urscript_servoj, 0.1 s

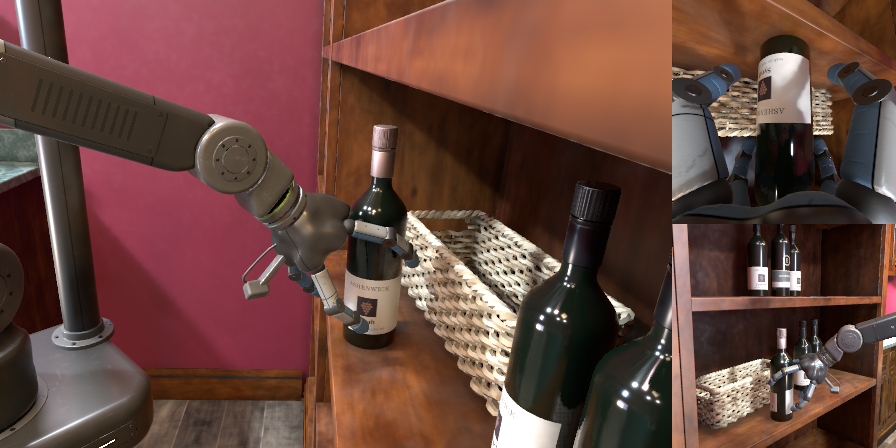R joints -125 -35 -69 129 143 -22 137, 322 382 1016, 21 70 -68, -54 67 51, 126, tips 0 -71 146, 71 0 147, 0 71 147, -71 0 147. Camera 675 -79 1287, -62 71 -33, 74 67 5
servoj([-2.1816, -0.6130, -1.2079, 2.2477, 2.5024, -0.3917, 2.3868])
rq_move(41)
set_thumb([0.000, -0.071, 0.146])
set_index([0.071, 0.000, 0.147])
set_middle([0.000, 0.071, 0.147])
set_ring([-0.071, 0.000, 0.147])

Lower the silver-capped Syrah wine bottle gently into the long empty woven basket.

servoj([-2.2740, -0.5702, -1.2923, 2.2132, 2.5105, -0.3555, 2.3922])
